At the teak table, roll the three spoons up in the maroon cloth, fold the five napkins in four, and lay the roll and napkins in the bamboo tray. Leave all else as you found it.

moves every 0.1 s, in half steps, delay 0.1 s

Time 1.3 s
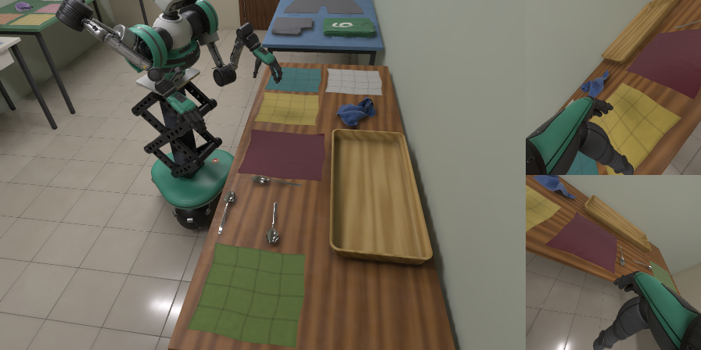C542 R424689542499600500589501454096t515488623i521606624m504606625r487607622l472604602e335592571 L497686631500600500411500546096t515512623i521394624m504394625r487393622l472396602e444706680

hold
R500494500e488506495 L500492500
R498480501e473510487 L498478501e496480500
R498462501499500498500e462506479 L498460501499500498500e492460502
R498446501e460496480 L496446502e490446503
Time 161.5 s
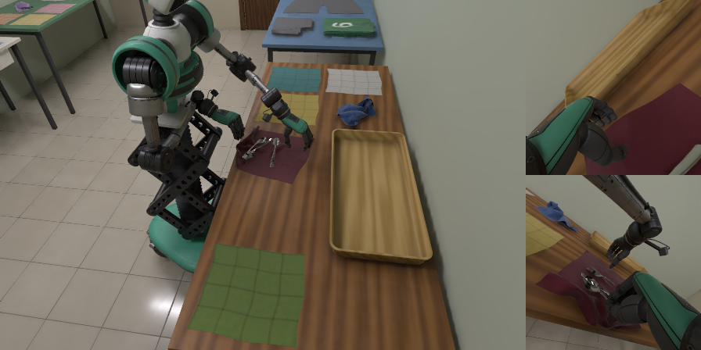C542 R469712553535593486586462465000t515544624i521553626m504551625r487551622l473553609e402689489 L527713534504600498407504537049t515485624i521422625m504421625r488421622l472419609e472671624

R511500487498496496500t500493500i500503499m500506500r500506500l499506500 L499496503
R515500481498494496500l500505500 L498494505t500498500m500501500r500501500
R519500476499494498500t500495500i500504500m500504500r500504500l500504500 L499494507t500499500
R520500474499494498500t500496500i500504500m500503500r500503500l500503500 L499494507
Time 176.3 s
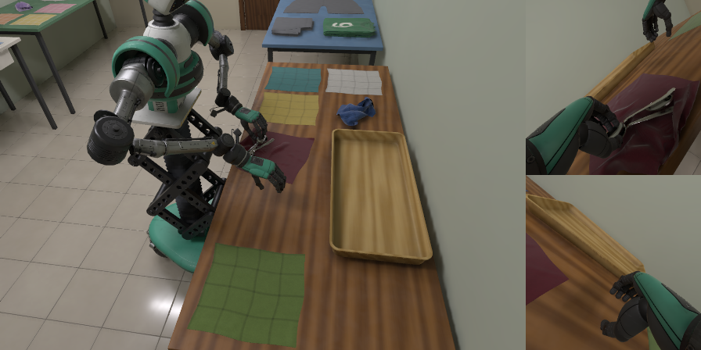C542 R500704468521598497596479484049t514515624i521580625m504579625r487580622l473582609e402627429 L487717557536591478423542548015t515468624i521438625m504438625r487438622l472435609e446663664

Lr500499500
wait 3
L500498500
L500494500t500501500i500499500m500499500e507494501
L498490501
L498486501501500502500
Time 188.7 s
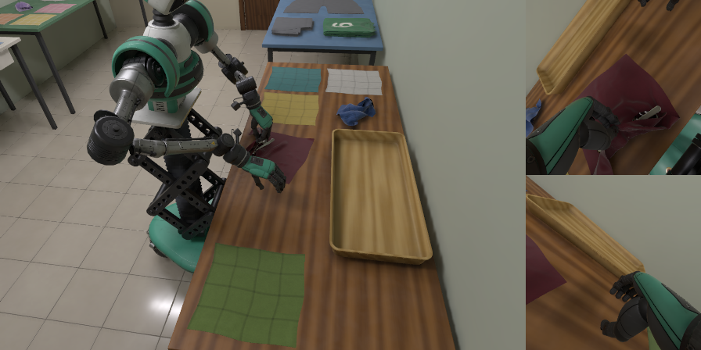C542 R500704468521598497596479484049t514515624i521580625m504579625r487580622l473582609e402627429 L488709544472595515415468543000t516449620i523444626m504444626r488450621l472448609e462677630

L522506491508500516500
L519508493507500514500
L519510493507500514500
L517514493508500516500
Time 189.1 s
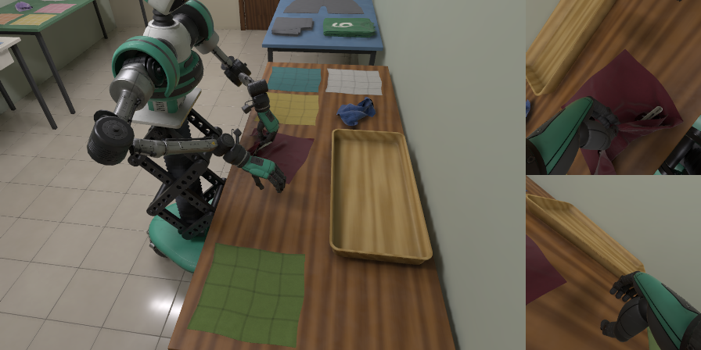C542 R500704468521598497596479484049t514515624i521580625m504579625r487580622l473582609e402627429 L492711542462590520420457541000t516449620i523444626m504444626r488450621l472448609e466676623

L517516493508500516500
L517516493507500514500
L517516493507500514500
L514516493506500512500
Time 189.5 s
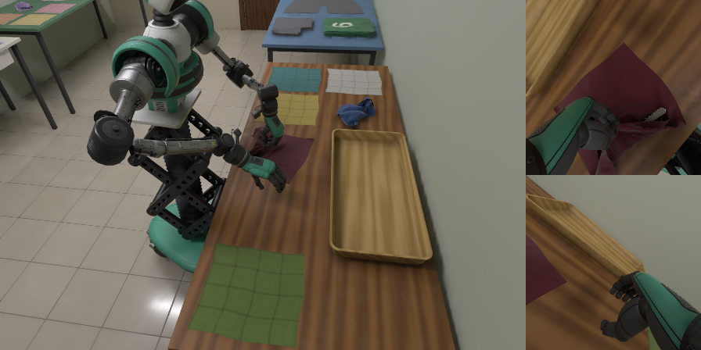C542 R500704468521598497596479484049t514515624i521580625m504579625r487580622l473582609e402627429 L495714541452584525425446538000t516449620i523444626m504444626r488450621l472448609e469675618

L511514494506500511500
L507510496505500509500
L506506499503500505500
L504504498
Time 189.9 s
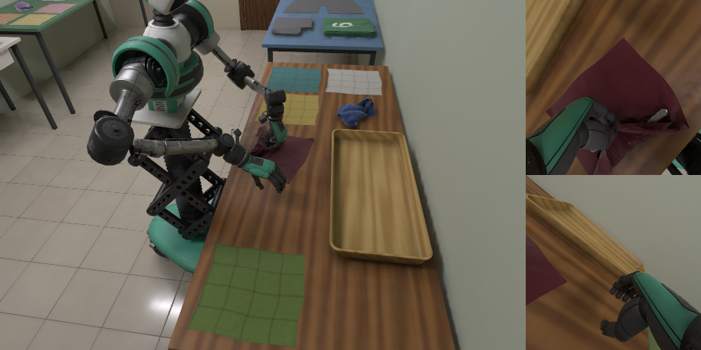C542 R500704468521598497596479484049t514515624i521580625m504579625r487580622l473582609e402627429 L497716540446579528430439536000t516449620i523444626m504444626r488450621l472448609e471674613

hold
hold
hold
hold
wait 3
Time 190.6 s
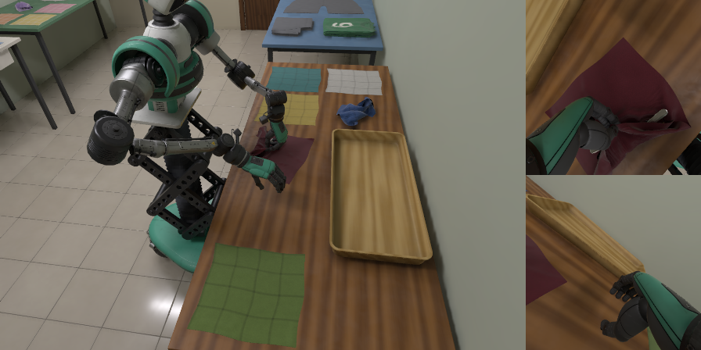C542 R500704468521598497596479484049t514515624i521580625m504579625r487580622l473582609e402627429 L497717540446579528430439536000t516449620i523444626m504444626r488450621l472448609e471674612

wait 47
L500500500501500502500e508494503
L500504500e512490505
L503508501501500502500e513490504
L502510499501500502500e510492502
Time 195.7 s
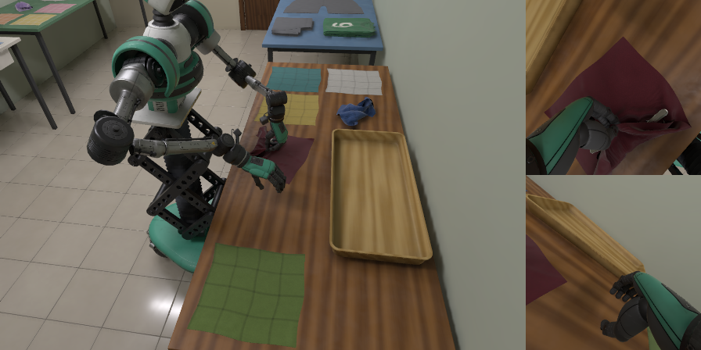C542 R500704468521598497596479484049t514515624i521580625m504579625r487580622l473582609e402627429 L497717540445578529430438535000t516449620i523444626m504444626r488450621l472448609e472673613

L503510501502500504500e506494499
L500510500
L500510500501500502500
L500508500501500502500t504477485
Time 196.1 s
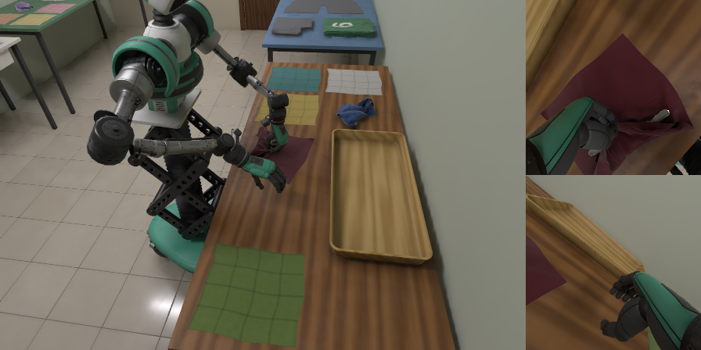C542 R500704468521598497596479484049t514515624i521580625m504579625r487580622l473582609e402627429 L497719540443577530431436535000t516449620i523444626m504444626r488450621l472448609e473672613

Lt503484491i496517493m500509495r499499501l500499500
Lt500501500i498507497m500503498r499495501l500495500
Lt500514504i499499499m500498499r500492500l500493500
L502498499t500516505i499499500
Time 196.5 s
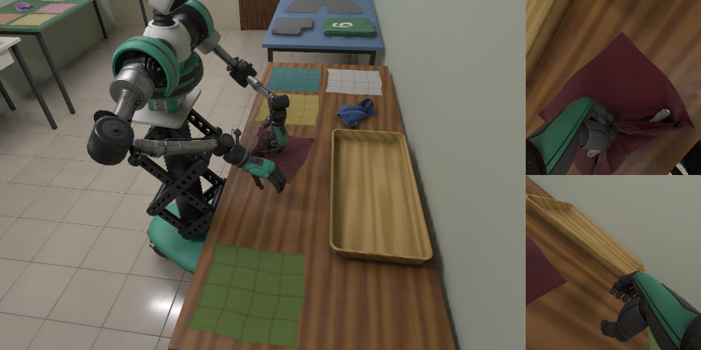C542 R500704468521598497596479484049t514515624i521580625m504579625r487580622l473582609e402627429 L497720540443576530432436535000t515450620i522443626m503444626r487448622l472446609e473672612

Lt500518505i498499500m501498499l500495500
Lt500511502i499497500m500497500r500496500l500496500
Lt500504500i500498500
Lt500499500l500498500
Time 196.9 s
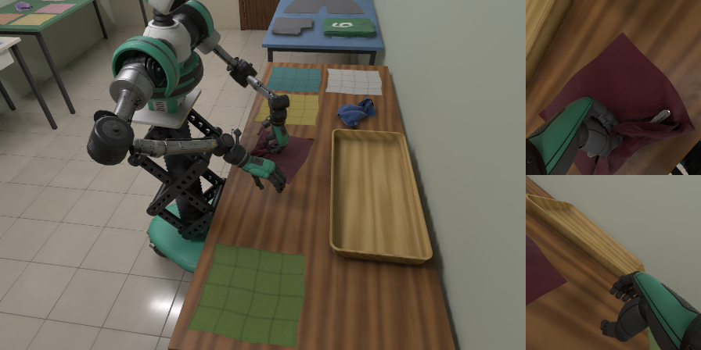C542 R500704468521598497596479484049t514515624i521580625m504579625r487580622l473582609e402627429 L497720540443576530432436535011t515468625i521441625m504442625r488441621l472439609e473672612

Lm500498501
L500500500t500501500i500498500m500496501r500498500l500498500
Lt500501500
L502500499m500495501
hold
L502500499t500501500m500495501l500499500
L502500499
L505498497499500498500i500499500m499494502r500499500l500499500
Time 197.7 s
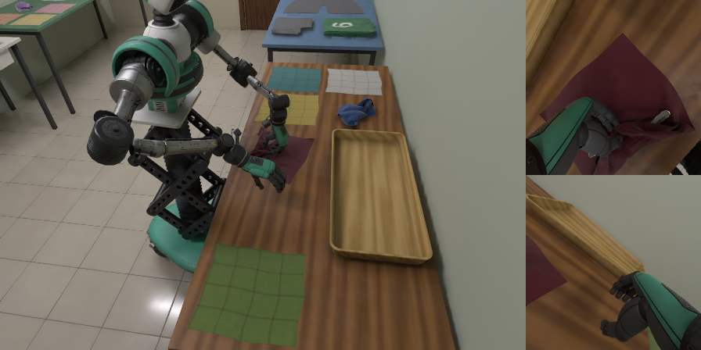C542 R500704468521598497596479484049t514515624i521580625m504579625r487580622l473582609e402627429 L498719540443577530432436535014t515468625i521438626m504439625r488438621l472436609e473671612

L509496495497500495500
L515494494496500493500t500501500i500499500m499494502r500499500l500499500
L517494493496498493500i500499500r500499500
L519492493495498491500t500502500i500499500m500498500r500499500l500498500
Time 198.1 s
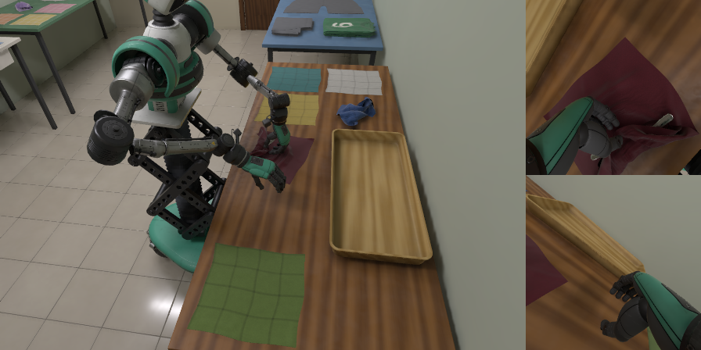C542 R500704468521598497596479484049t514515624i521580625m504579625r487580622l473582609e402627429 L500719539446579528429439536018t515469625i521437626m503434627r488437621l472435609e474671612

L518490491494498489500m501502499
L520490492494498488500i500499500r500499500
L520492492494498488500
L519492493494500488500t501502500i500498500m500500499r500498500l500498500
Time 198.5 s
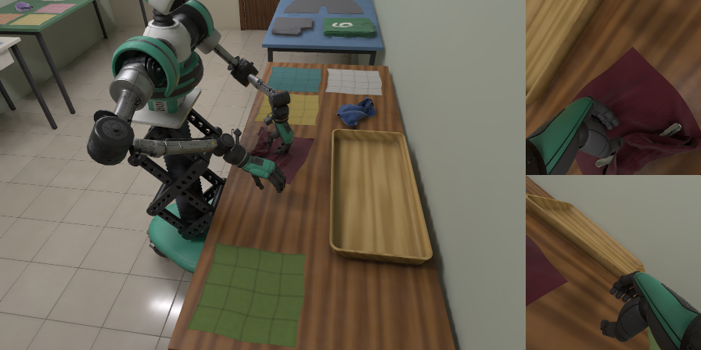C542 R500704468521598497596479484049t514515624i521580625m504579625r487580622l473582609e402627429 L504717537452584525425446537020t514470625i521436626m504435626r488436621l472433609e475671612

L519492493494500488500i500498500r500498500
L519492493493500486500
L523492492492498484500t500502500i500497500m500498500r500497500l500498500
L523492492491498482500i500498500r500498500
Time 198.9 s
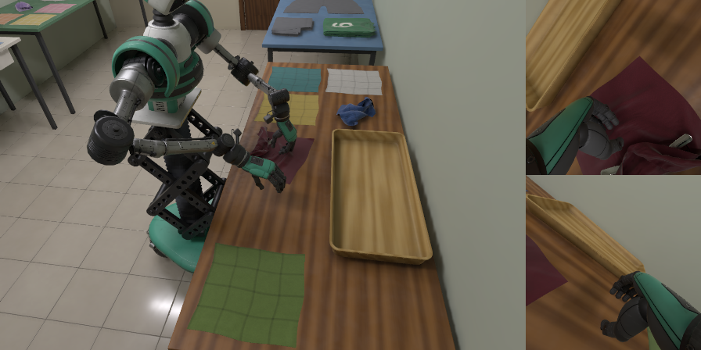C542 R500704468521598497596479484049t514515624i521580625m504579625r487580622l473582609e402627429 L509716535460589520420455539023t515472625i521434626m504434625r488434622l472432609e475670613

L526494493490498481500t500503500i500497500m500497500r500497500l500497500
L525494492489498479500i500499500r500499500
L525492492490498476500t500504500i500497500m500496500r500497500l501497500
L525492492490498476500t500502500i500499500m500498500r500499500
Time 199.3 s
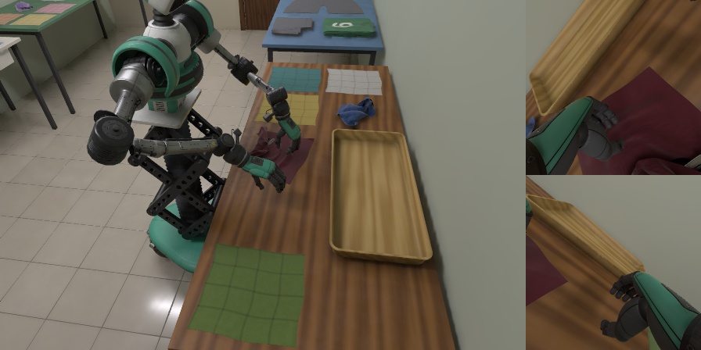C542 R500704468521598497596479484049t514515624i521580625m504579625r487580622l473582609e402627429 L514715533472595513414469540029t515475625i521432626m504431625r487431622l472429609e474670615

L524492494488498477500t500504500i500496500m500497500r500496500l500496500
L524494494489498479500t500501500i500498500m500499500r500498500l500498500
L521494493492498480500t500504500i500496500m500497500r500496500l500496500
L520496494493498481500t500501500i500499500m500498500r500499500l500499500
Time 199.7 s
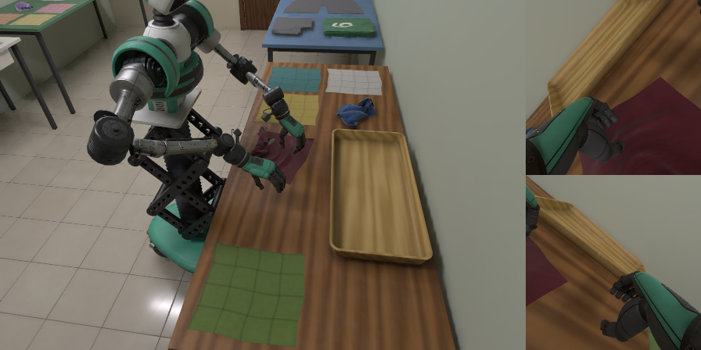C542 R500704468521598497596479484049t514515624i521580625m504579625r487580622l473582609e402627429 L520713532487599506410486541035t515478625i521428626m504429625r487428622l472425609e473671618

L515496494492500484500t500504500i500496500m500496500r500496500l500497500
L513498495493500486500t500501500i500499500m500498500r500499500l500499500
L510498497494500489500t500504500i500496500m500496500r500496500l500496500
L506498499
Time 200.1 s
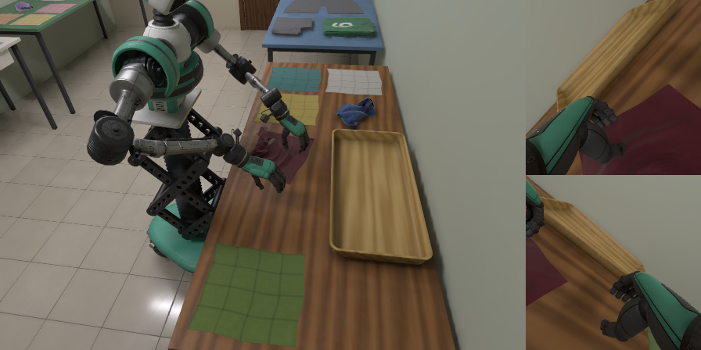C542 R500704468521598497596479484049t514515624i521580625m504579625r487580622l473582609e402627429 L523713530498600501409498541041t515481625i521425626m504425625r487425622l473423609e472672620

Lm500498500
L503500501499500498500
hold
hold
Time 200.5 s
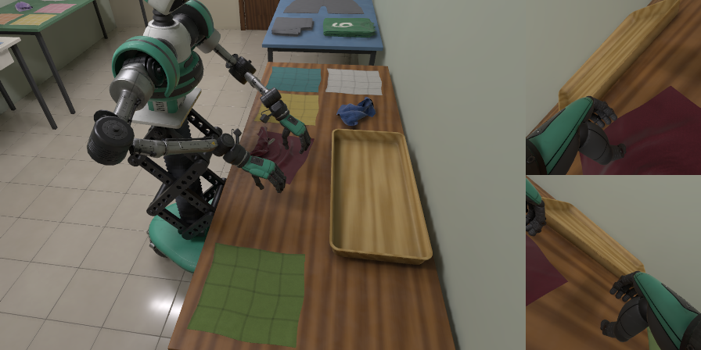C542 R500704468521598497596479484049t514515624i521580625m504579625r487580622l473582609e402627429 L524713530500600500409500541046t515483625i521423626m504423625r487422622l472420609e472672621

hold
R504502507501500502500i500499500r500499500l500499500 L502500504
R507504517500502504500t501501500i499500500 L505500509500498500500i500501500m500501500r500501500l500501500
R513508529500506504500i500499500m500499500 L509502518
R517510541500508504500i500498501r500499500l500499500 L513502525500498500500e502492521
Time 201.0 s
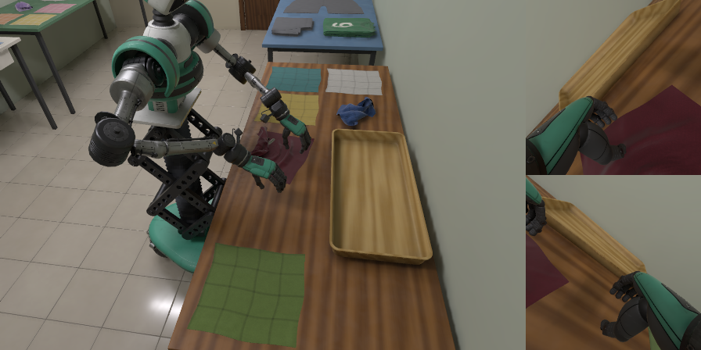C542 R500704469520598497597480484049t515515624i521579625m504579625r487579622l473582609e402629429 L525713531500600500409500541046t515483625i521423626m504423625r487422622l472420609e472672621

R523514553501508506500t500504500i500498500 L516504535500498500500t500499500
R527518560502510508500t500501500m500499500r500498500l500498500e545580526 L518504538
R529522568503512510500t500504500i500498500m500498500 L520506542499496498500
R530520570503512510500t500499500i500500501m500499500 L522508543
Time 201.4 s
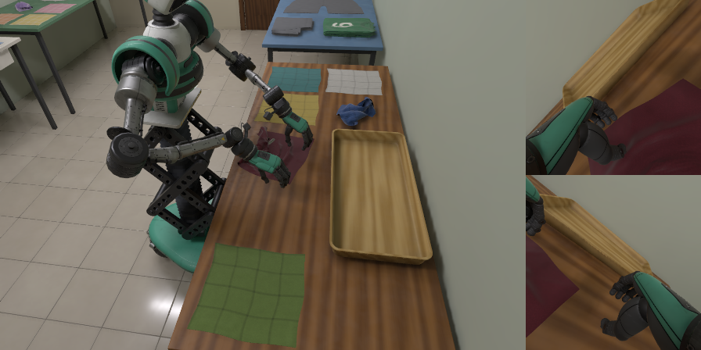C542 R504707478515599497596485478045t515517624i521577625m504578625r487578622l473580609e409643433 L527714537500600500408500539045t515483625i521424626m504424625r487423622l472421609e472671626

R530520570503512510500t500504500i500498500m500499500 L524508542499496498500
R526522568502510508500t500499500i500499500r500499500l500499500 L521508541i500501500m500501500r500501500l500501500
R525522561502510508500m500499500 L519508537500498500500
R522520554501510506500t500499500i500499500 L515508533500498500500
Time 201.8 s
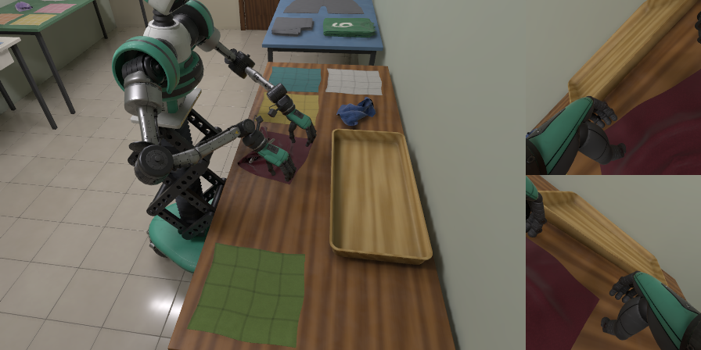C542 R510712492508600498595491470042t515519624i521576625m504577625r487577622l473579609e420659442 L532715545501600500407501537044t515483625i521424626m504424625r487423622l472421609e470670632

R518518543501508506500m500499500 L512508523
R513516534502506504500 L508508516500498500500
R508514520502504504500 L506508511
R505514513 L501508506
